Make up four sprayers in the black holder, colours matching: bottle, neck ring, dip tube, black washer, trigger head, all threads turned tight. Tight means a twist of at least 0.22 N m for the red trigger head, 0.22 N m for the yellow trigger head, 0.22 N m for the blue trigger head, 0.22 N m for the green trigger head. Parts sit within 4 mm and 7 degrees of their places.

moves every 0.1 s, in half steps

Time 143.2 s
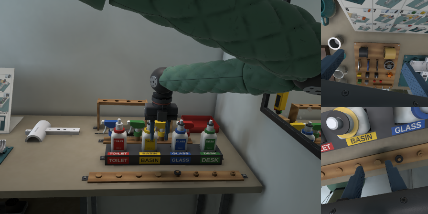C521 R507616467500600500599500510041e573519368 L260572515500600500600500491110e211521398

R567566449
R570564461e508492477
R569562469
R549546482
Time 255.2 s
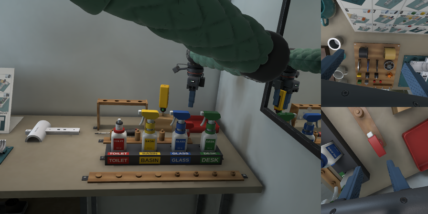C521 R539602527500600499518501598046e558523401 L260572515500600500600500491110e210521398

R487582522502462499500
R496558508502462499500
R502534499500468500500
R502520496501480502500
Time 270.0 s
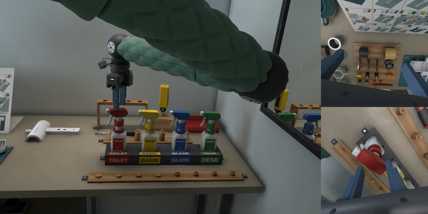C521 R468591485500600500535500594040e557534394 L260572515500600500600500491110e211521398

R502504499500398500500
R502528499500422500500
R503546498500450500500
R502536496500476500500
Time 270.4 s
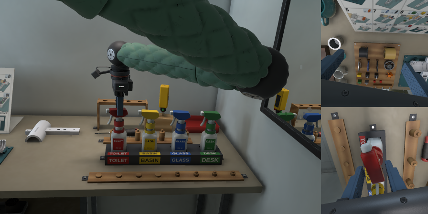C521 R468598485500600500474500597040e557532396 L260572515500600500600500491110e211521398

R502510496500492500500
hold
R502498499
R502498499
hold
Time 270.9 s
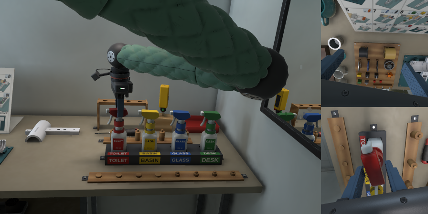C521 R468599485500600500473500596040e557532396 L260572515500600500600500491110e210521398

R502498496500504500460
R503498498500524500500
R502498499501550502500
R500498497500580500500
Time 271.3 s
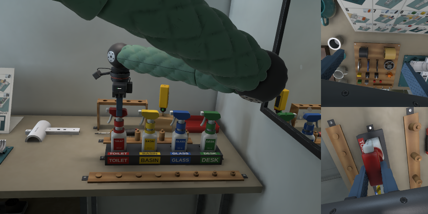C521 R468598485500600500499500600023e557534395 L260572515500600500600500491110e211521398

R502498496500600500500
R500498497500608500500
R500498497500610500500e483530500
R502498499500610500500
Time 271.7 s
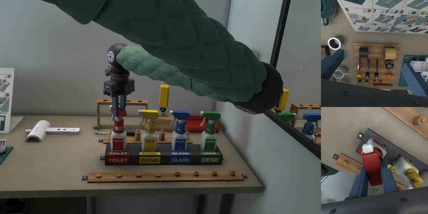C521 R468599485500600500572500569023e554540393 L260572515500600500600500491110e210521398

R503498498500612500500
R503500498500608500500
R500500497500608500500
R500498497502610499500
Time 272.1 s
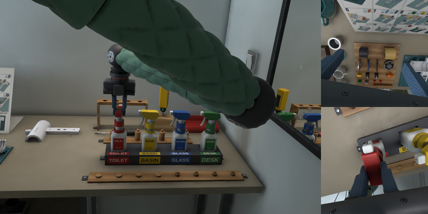C521 R468599485500600500600500503023e551547390 L260572515500600500600500491110e210521398

R503498498502610499500
R503500498500612500500e471542494
R502500499500608500500
R502498499502610499500
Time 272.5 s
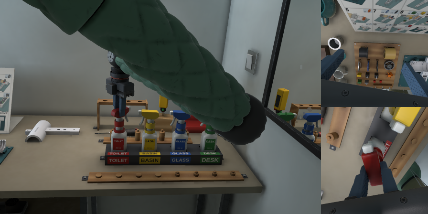C521 R467599485500600500562500421023e546556386 L260572515500600500600500491110e211521398

R503498498502602499517
R503498498500566500500
hold
hold
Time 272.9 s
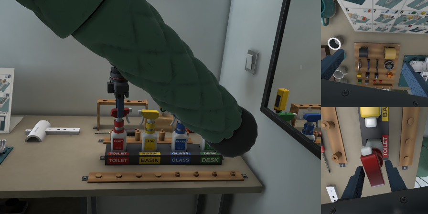C521 R468599485500600500527500404040e542562384 L260572515500600500600500491110e211521398

R502494499502496499500
R500470497502484499500
R500448497500464500500
R503458498500432500500e521458529
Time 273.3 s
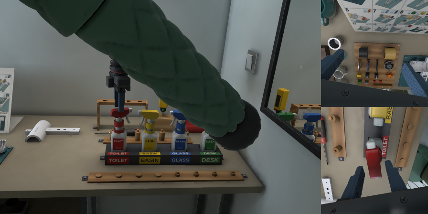C521 R468592485500600500546500411040e544559386 L260572515500600500600500491110e211521398

R503482498500408500500e525454527
R503494498500398500500e521458525
R502498499498396501500
R500498497498394501500
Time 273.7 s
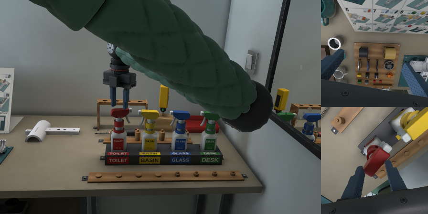C521 R468591485500600500595500469040e550549389 L260572515500600500600500491110e211521398

R500496497500392500500
R503496498501390502500
R503498498500390500500
R502498496500394500500
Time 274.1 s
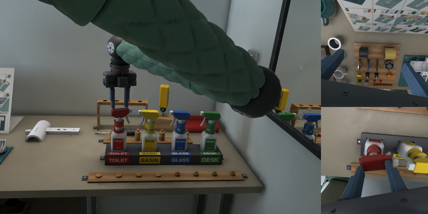C521 R468591485501600500587499549040e554542392 L260572515500600500600500491110e211521398

R500498497500396500500
R502498499500394500500
R502498499500394500500
R502498496498394501500
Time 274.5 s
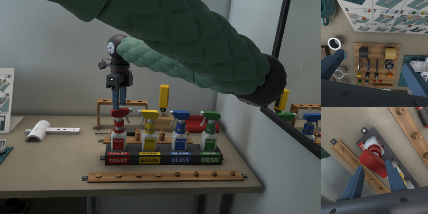C521 R468591485500600500526500597040e556535394 L260572515500600500600500491110e211521398

R502504496498398501500e503476518
R503526498500422500500
R502546499501452502500
R502534499501476502500
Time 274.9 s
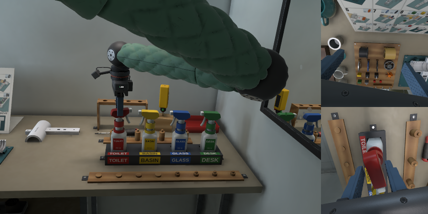C521 R468598485500600500474500597040e557533395 L260572515500600500600500491110e211521398

R503510498500496500460
R502500496500524500500
R500500497500550500500
R500498497500578500500
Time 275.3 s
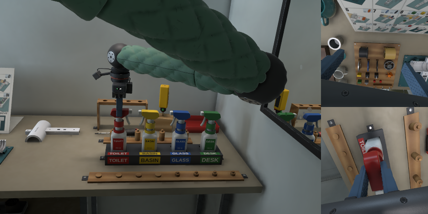C521 R468599485500600500499500600023e556534395 L260572515500600500600500491110e210521398

R500498497500600500500
R500500497500610500500
R503498498500610500500
R503500498500610500500e483532497
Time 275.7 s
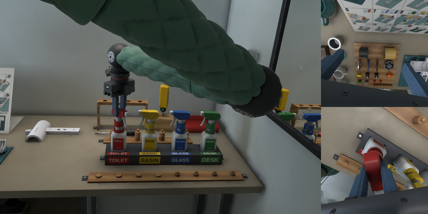C521 R468599485500600500572500569023e554541392 L260572515500600500600500491110e211521398

R502500499500610500500
R500500497500612500500
R500500497502608499500
R503500498502610499500
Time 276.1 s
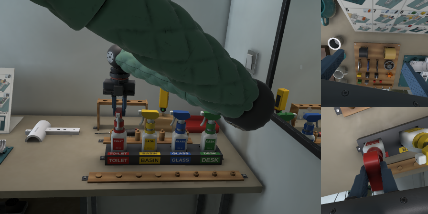C521 R467599485500600500600500493023e550548389 L260572515500600500600500491110e211521398

R503500498500610500500
R502500499500610500500
R502500499502608499500e468542494
R503500498502610499500
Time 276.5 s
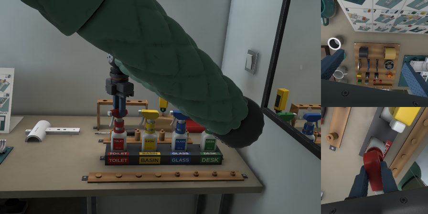C521 R467599485500600500562500421023e545558386 L260572515500600500600500491110e211521398

R503500498500602500517
R503500498502564499500
R503500498502522499500
R502498499
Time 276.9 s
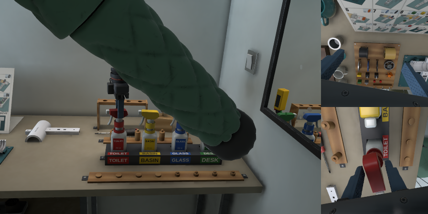C521 R468599485500600500527500404040e541564383 L260572515500600500600500491110e211521398

R500492497500496500500
R500468497500484500500
R500448497500464500500
R502458499500432500500
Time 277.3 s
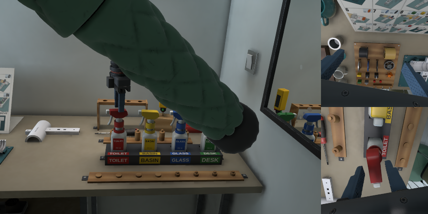C521 R467592485500600500546500411040e543561385 L260572515500600500600500491110e211521398

R503482498500408500500
R503494498500396500500e525454527
R503496498500394500500
R502496499500394500500
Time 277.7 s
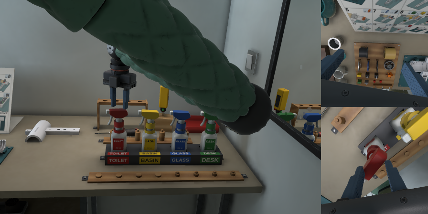C521 R468591485500600500595500470040e549551389 L260572515500600500600500491110e211521398

R500498497500392500500
R502498496498396501500
R503498498500394500500
R502498499500394500500
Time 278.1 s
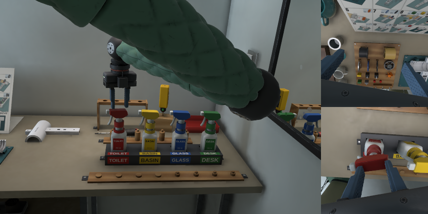C521 R468592485500600500588500548040e553543391 L260572515500600500600500491110e211521398

R500498497500392500500
R502496496500392500500
R503498498500394500500
R502500499498394501500
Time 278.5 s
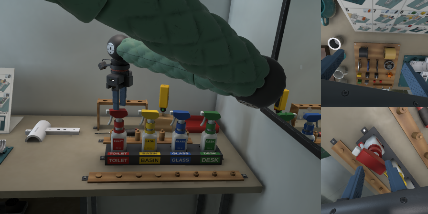C521 R468592485501600500524500597040e556536394 L260572515500600500600500491110e211521398

R500504497498398501500e503474520
R500526497501424502500
R503544498501450502500
R503536498500476500500
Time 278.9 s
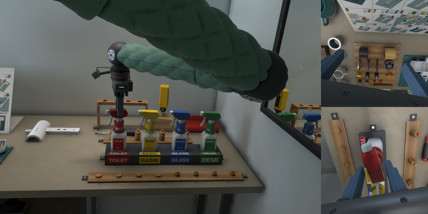C521 R468597485500600500477500597040e557533395 L260572515500600500600500491110e211521398

hold
R502500496
R502498496500500500500
hold
hold
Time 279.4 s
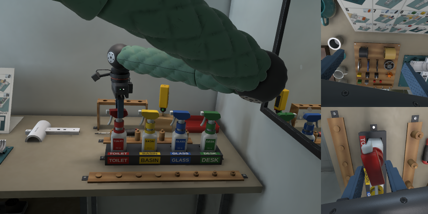C521 R468599485500600500473500596040e556534395 L260572515500600500600500491110e210521398

R502498499500524500460
R502498499500552500500
R500500497500580500500
R500498497502600499500
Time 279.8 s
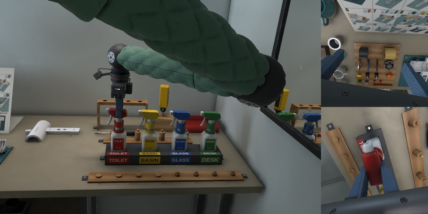C521 R468599485500600500509500600023e555537394 L260572515500600500600500491110e211521398

R502498496502608499500
R503500498501612502500
R502500499501608502500
R502498499500610500500
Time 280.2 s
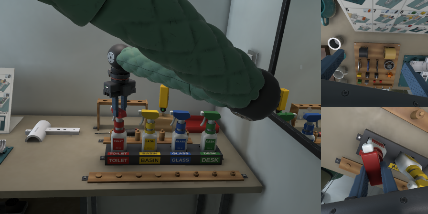C521 R468599485500600500579500561023e553544391 L260572515500600500600500491110e211521398

R502498499500610500500e476536498
R502500499502610499500
R502500499502612499500
R502500499503608500500
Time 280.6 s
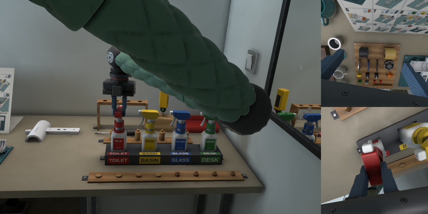C521 R467599485500600499598499482023e548552388 L260572515500600500600500491110e211521398

R503500498503610500500
R503498498502610499500e468544494
R503498498500612500500
R502500499500600500517
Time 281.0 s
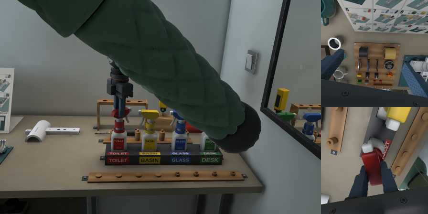C521 R468599485499600500553500415023e542562384 L260572515500600500600500491110e211521398

R502500499500562497500
R503498498502520499500
R502498496
R502494496500498500500
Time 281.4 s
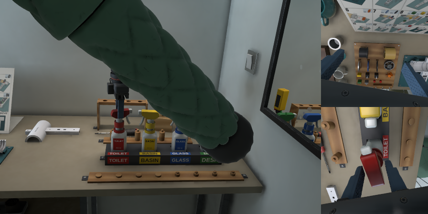C521 R468600485500600500527500404040e540565382 L260572515500600500600500491110e211521398

R500470497500484500500
R502448499500464500500
R502458499500432500500
R500480497500406500500
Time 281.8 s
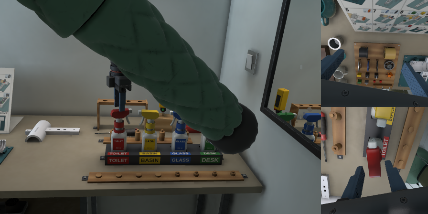C521 R468592485500600500554500416040e543560386 L260572515500600500600500491110e211521398

R503494498500396500500
R503496498500392500500e523454525
R503498498500394500500
R500498497498392501500
